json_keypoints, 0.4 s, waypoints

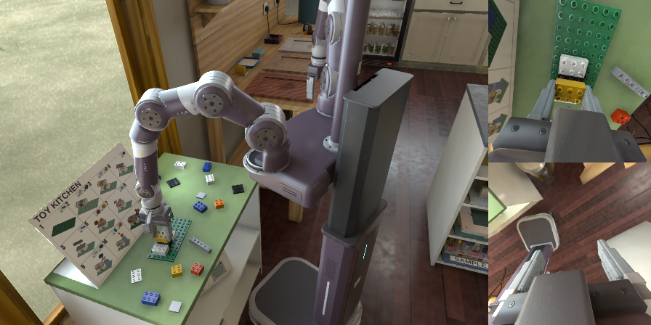R 262 -397 305, 0 0 -100, 0 -100 0, 94. L 343 418 56, 0 0 -100, -86 -50 0, 46. Base. Camera -429 780 945, 56 -57 -60, -74 -67 -5
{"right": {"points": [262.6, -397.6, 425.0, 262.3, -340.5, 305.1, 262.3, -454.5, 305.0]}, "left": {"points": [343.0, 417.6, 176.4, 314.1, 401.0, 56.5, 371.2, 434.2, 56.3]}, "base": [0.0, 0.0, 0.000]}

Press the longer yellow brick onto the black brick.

{"right": {"points": [262.4, -397.9, 425.0, 262.3, -340.7, 305.1, 262.3, -454.7, 304.9]}, "left": {"points": [343.5, 415.8, 173.6, 318.9, 402.2, 53.6, 367.4, 430.6, 53.6]}, "base": [0.0, -0.1, 0.000]}
